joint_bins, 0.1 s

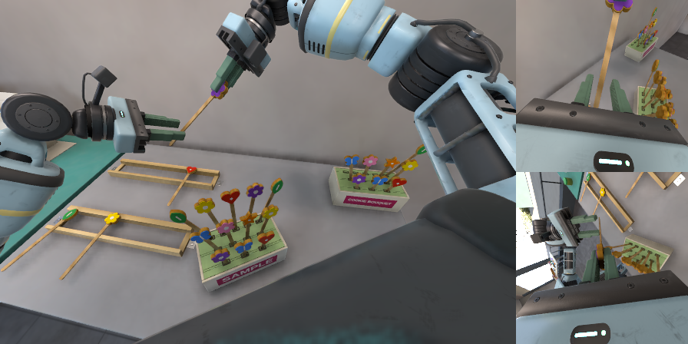R joints 119 32 -92 66 -38 83 19, 524 -105 425, -11 70 -70, 29 -65 -70, 10. L joints 71 24 -40 97 85 -65 -37, 528 8 344, 26 -86 -43, -95 -14 -28, 32. Torso joints 511. Base. Head -21 43. Camera 98 -30 574, 68 -26 -69, -36 -93 0

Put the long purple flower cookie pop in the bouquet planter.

130 132 122 129 129 132 120 22 127 131 130 129 130 127 126 74 128 128 128 128 128 128
